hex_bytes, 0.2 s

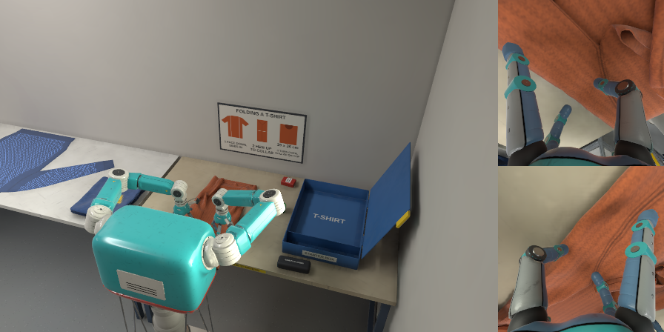R -137 1420 1451, 1 100 0, -95 0 30, 52, tips 0 -33 123, 92 0 112, 0 33 123, -96 0 108. L -345 1420 1515, -1 100 0, 95 1 -31, 50, tips 0 33 123, 93 0 111, 0 -31 123, -96 0 108. Base. Camera 1456, 0 58 82, 100 1 0

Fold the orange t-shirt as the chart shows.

7B67E470B7FD7FD6CDA8A8008177FF8008008008007F47FF80080080084A7DD6FF7FF7FF6CEA8B8007DF7FF8008008008008107FD800800800800800800
